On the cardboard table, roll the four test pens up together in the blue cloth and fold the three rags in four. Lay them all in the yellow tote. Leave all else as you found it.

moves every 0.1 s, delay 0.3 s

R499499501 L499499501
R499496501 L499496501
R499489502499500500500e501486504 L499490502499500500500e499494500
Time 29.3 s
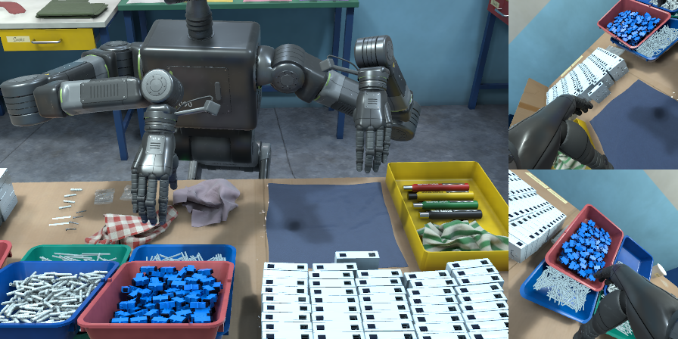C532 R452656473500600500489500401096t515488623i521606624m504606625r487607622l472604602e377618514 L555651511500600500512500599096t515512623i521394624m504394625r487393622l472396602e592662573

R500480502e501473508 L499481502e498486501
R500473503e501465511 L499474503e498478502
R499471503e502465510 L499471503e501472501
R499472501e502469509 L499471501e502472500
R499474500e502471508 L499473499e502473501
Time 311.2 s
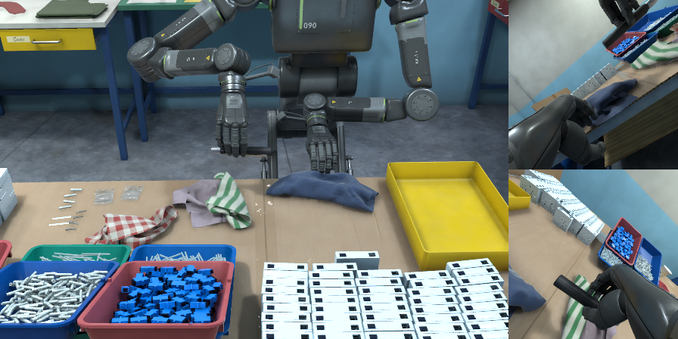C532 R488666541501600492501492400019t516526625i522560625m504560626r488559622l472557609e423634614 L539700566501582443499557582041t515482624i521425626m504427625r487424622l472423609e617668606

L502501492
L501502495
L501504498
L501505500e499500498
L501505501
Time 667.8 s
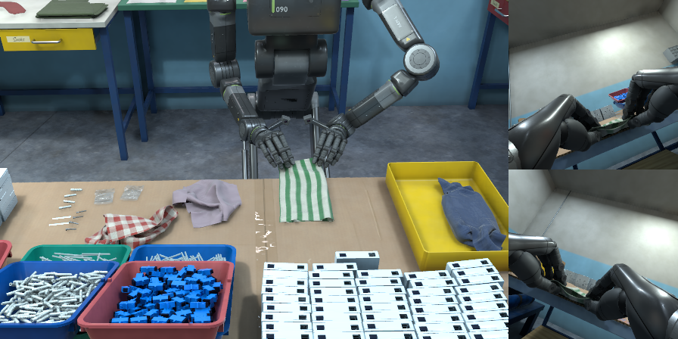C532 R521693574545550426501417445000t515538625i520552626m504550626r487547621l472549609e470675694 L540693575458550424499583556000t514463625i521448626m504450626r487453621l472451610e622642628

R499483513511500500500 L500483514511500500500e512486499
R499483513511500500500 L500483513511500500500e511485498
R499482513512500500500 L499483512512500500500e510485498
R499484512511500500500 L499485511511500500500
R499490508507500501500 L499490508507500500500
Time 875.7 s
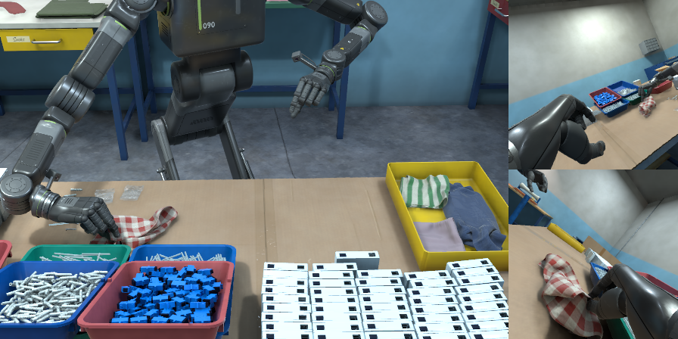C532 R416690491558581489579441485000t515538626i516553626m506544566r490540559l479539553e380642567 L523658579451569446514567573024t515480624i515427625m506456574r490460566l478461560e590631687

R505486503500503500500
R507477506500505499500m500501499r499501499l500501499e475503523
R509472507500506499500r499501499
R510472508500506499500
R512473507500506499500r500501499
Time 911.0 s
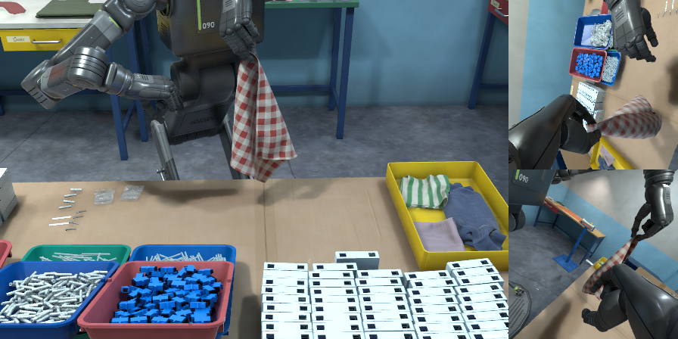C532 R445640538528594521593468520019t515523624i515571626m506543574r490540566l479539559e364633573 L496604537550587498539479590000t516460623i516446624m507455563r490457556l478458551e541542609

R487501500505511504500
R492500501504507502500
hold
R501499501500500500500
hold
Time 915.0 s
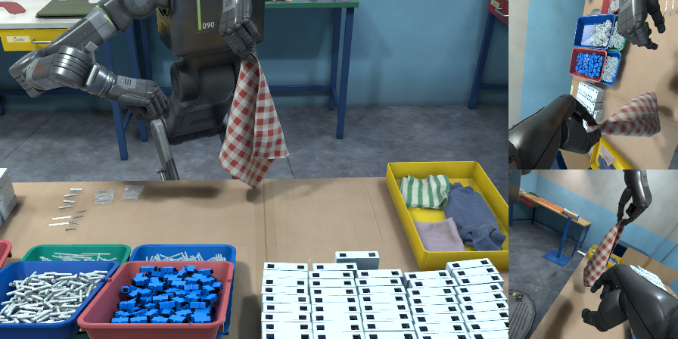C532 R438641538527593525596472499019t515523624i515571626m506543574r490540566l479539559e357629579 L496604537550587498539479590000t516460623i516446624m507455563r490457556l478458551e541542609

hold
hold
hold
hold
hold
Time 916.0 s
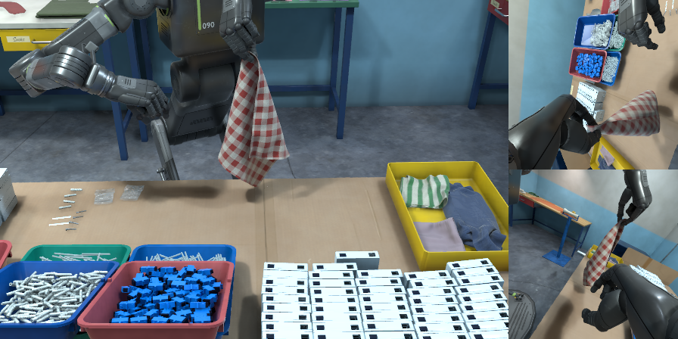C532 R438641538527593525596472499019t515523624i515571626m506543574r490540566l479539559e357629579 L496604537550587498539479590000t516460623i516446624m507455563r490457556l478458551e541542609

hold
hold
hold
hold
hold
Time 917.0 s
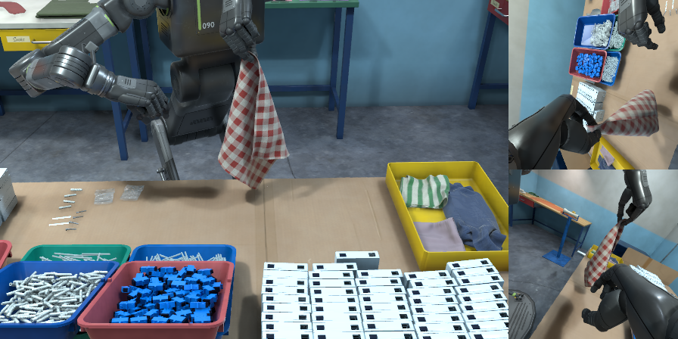C532 R438641538527593525596472499019t515523624i515571626m506543574r490540566l479539559e357629579 L496604537550587498539479590000t516460623i516446624m507455563r490457556l478458551e541542609

hold
hold
hold
hold
hold
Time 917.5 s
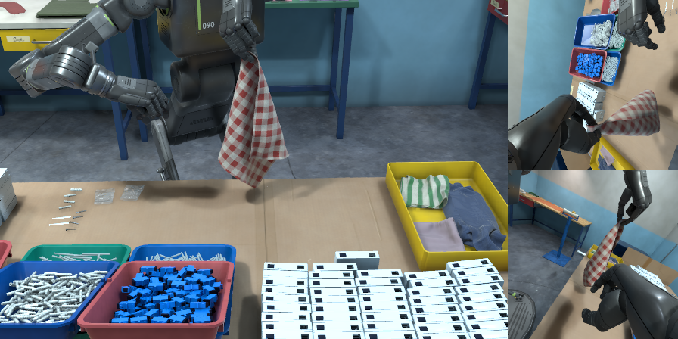C532 R438641538527593525596472499019t515523624i515571626m506543574r490540566l479539559e357629579 L496604537550587498539479590000t516460623i516446624m507455563r490457556l478458551e541542609

hold
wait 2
Re497496500
Re491484500
Re486471500
Re485465500
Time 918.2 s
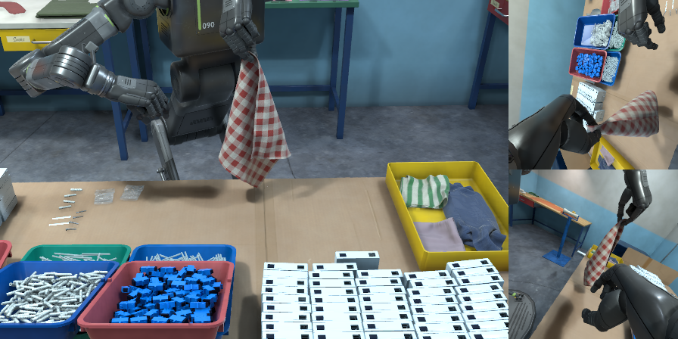C532 R438641538527593525596472499019t515523624i515571626m506543574r490540566l479539559e356628579 L496604537550587498539479590000t516460623i516446624m507455563r490457556l478458551e541542609

Re488465499
Re490469500
Re493471499
Re495475499
Re497480499
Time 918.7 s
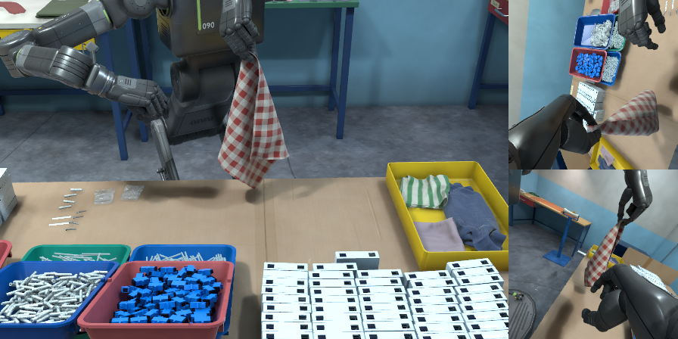C532 R438641538527593525596473499019t515523624i515571626m506543574r490540566l479539559e350612579 L496604537550587498539479590000t516460623i516446624m507455563r490457556l478458551e541542609

Re498483499
hold
Re499488499
hold
Re499491500
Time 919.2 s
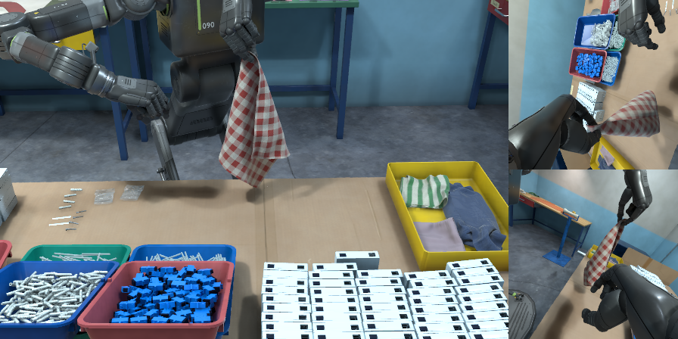C532 R438641538527593525596472499019t515523624i515571626m506543574r490540566l479539559e349603578 L496604537550587498539479590000t516460623i516446624m507455563r490457556l478458551e541542609

hold
Re498492500
hold
hold
Re499496500
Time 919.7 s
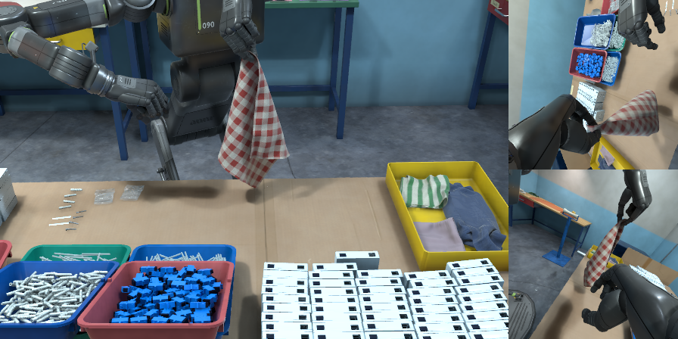C532 R438641538527593526596472499019t515523624i515571626m506543574r490540566l479539559e349599578 L496604537550587498539479590000t516460623i516446624m507455563r490457556l478458551e541542609

hold
hold
Re500495500 Le499502499
R502500500501502500500 L501499501500499500500
R504500497504507499500 L502499500500496500500
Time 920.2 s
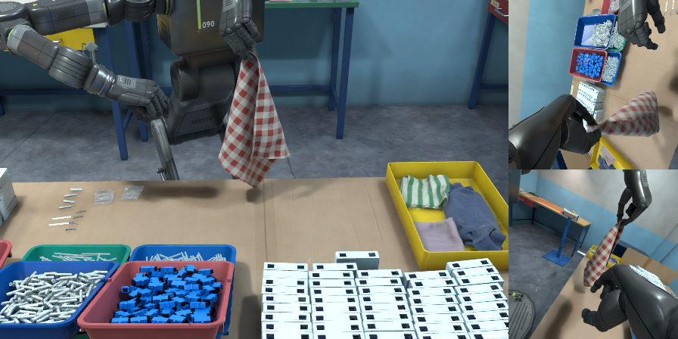C532 R438641538527593525596472499019t515523624i515571626m506543574r490540566l479539559e349597578 L496604537550587498539479590000t516460623i516446624m507455563r490457556l478458551e541541609

R506503496507510498500 L503499499500495500500e497504496
R507505495508512497500 L503499499500494501500e499507495
R508505495507512497500 L503500499499494501500
R508503495507512498500 L504500499499494500500e499507494
R508503495507512498500 L504500499500494500500e500508493
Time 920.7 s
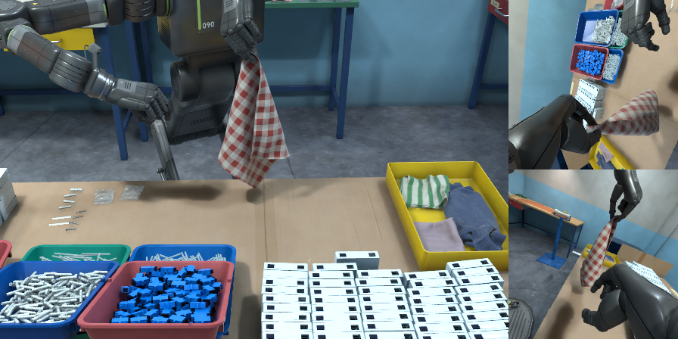C532 R441642536534589530594470483019t515523624i515571626m506543574r490540566l479539559e349597578 L496604536549587502532479592000t516460623i516446624m507455563r490457556l478458551e540543608

R508504495507512498500 L503500499500494501500e500508493
R508504495507511497500 L503499499500495501500
R508504496507511497500 L503500499500495500500e499507494
R508504496507512497500 L503499499500494500500e499509493
R508504496508512498500 L503500499499494500500
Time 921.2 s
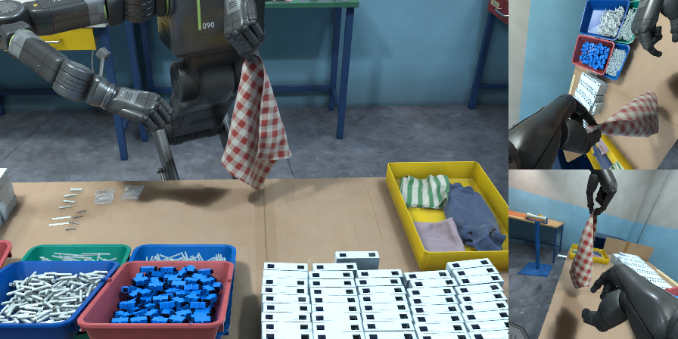C532 R444644533543584533588470463019t515523624i515571626m506543574r490540566l479539559e348597578 L498604535548587506524480595000t516460623i516446624m507455563r490457556l478458551e541546606

R508504495508512498500 L504500499499494500500e499507495
R508504495507512498500 L504499499500494500500e498508494
R508504496507512497500 L504500499500494501500e499509494
R508504496507512497500 L503499499499494501500e499507495
R508503496507511498500 L504499499500494501500
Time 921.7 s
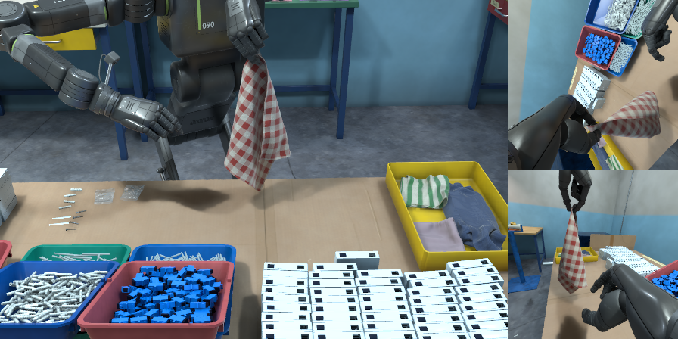C532 R449647530555577533575473439019t515523624i515571626m506543574r490540566l479539559e349598578 L499605534547587512513480597000t516460623i516446624m507455563r490457556l478458551e541550603

R508503496507511498500 L503499499500494501500e498507495
R508504497507512497500 L503500499500495500500
R509504499506512496500 L503500499499494500500e498509494
R510503502504512496500 L504499499499494500500
R511503504503513495500 L504500500499494501500e500509495
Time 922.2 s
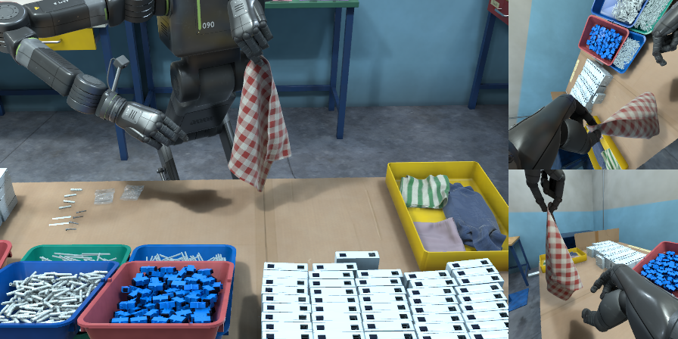C532 R453649528564570531561478424019t515523624i515571626m506543574r490540566l479539559e349599577 L500605533545588516504481598000t516460623i516446624m507455563r490457556l478458551e541553601

R510502504503512495500 L504500500499494501500e499509495
R510502504503511495500 L504500500499494501500e499509495
R510501504503511495500 L503498499499495500500e497506496
R511502505503511495500 L503500499500495500500
R511502505503512495500e502515501 L503500499500494501500
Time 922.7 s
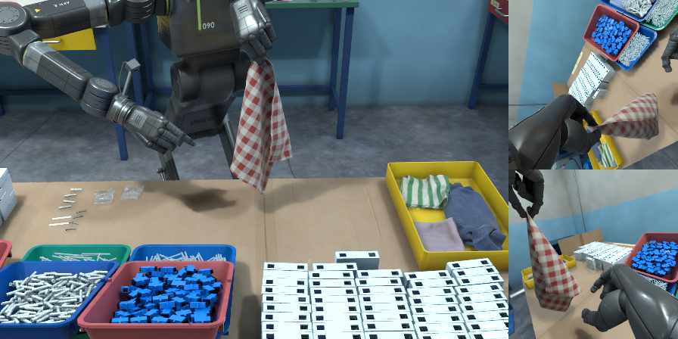C532 R458651528576562520541479411019t515523624i515571626m506543574r490540566l479539559e349600577 L502605533542589519493482598000t516460623i516446624m507455563r490457556l478458551e541558599

R512502505502512495500e501516501 L504499499499494501500
R511503505503512495500 L504499500499494501500
R513502505503513494500 L505499500499494501500
R512502505503513494500 L505499499499494501500
R512503506503513495500 L504500499499494500500
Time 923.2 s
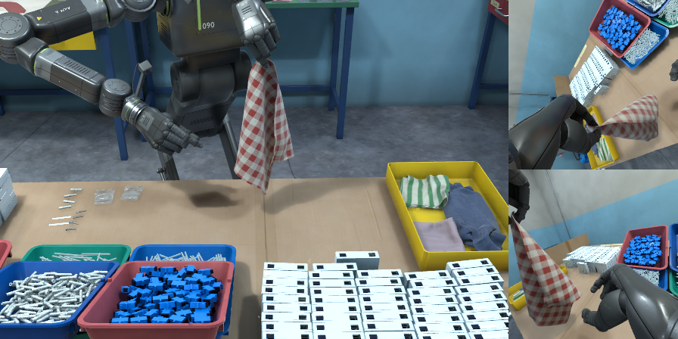C532 R463652529584554507520481404019t515523624i515571626m506543574r490540566l479539559e350607577 L503606532539590522484483597000t516460623i516446624m507455563r490457556l478458551e540559598

R512503505503512495500 L503500499499493500500
R512504506503512495500 L504500499499493501500
R512503506503513494500 L504499499499494501500
R512502506502513495500 L504499500499494501500
R513502507502513495500 L504499500499494501500
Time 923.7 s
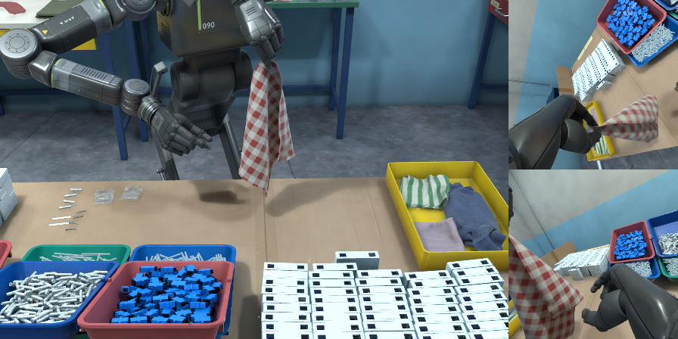C532 R470654531589545488494486401019t515523624i515571626m506543574r490540566l479539559e354617575 L505606531534590525472484595000t516460623i516446624m507455563r490457556l478458551e538559597

R513502508501513496500 L503500500499494501500
R513502510500513497500 L503500500499494501500
R513501511499514498500 L503499500499494500500
R513500511498514499500 L503499500499494500500
R513501511498514499500 L502499500499494501500
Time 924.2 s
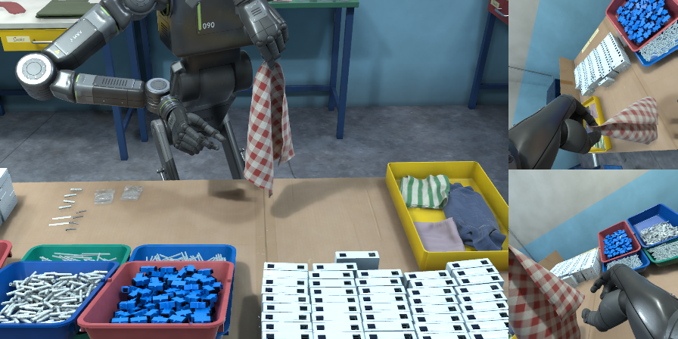C532 R476655534587539469470489405019t515523624i515571626m506543574r490540566l479539559e364633574 L506606530530591528462485591000t516460623i516446624m507455563r490457556l478458551e538560597

R512501510499514498500 L502499500499494501500
R513501510499514498500 L502499500499494501500
R513500511499514498500 L502499500499494500500
R513500511499514499500e539527508 L503499500499493501500
R513500511499514498500 L503499500499494501500
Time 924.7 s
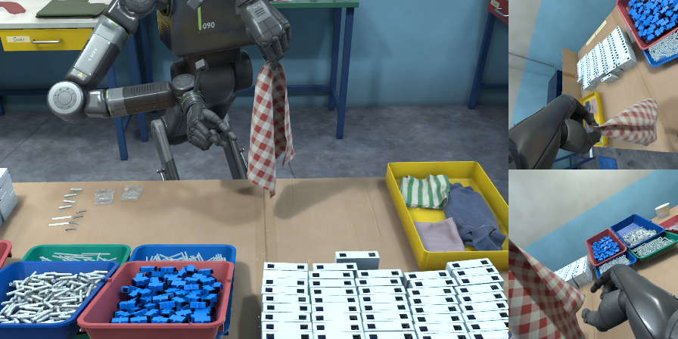C532 R481656537578536449449489414019t515523624i515571626m506543574r490540566l479539559e380651576 L507606529526592529453486587000t516460623i516446624m507455563r490457556l478458551e536561596

R514500511498514498500 L503500500499494501500
R514501511499514498500e540523520 L503499500499494500500
R514501511499514498500e539523526 L502499501499494500500
R512501510499513499500e537520529 L502499501499494501500
R508500507499509499500e524512520
